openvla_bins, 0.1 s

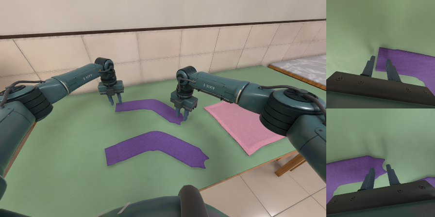R 88 37 605, 0 76 64, 73 44 -52, 32. L -255 -34 689, 0 73 68, 98 -12 13, 32. Base. Camera 1273, 0 -76 -65

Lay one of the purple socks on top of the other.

128 131 130 128 128 128 75 127 131 131 128 128 128 74 128 128 128
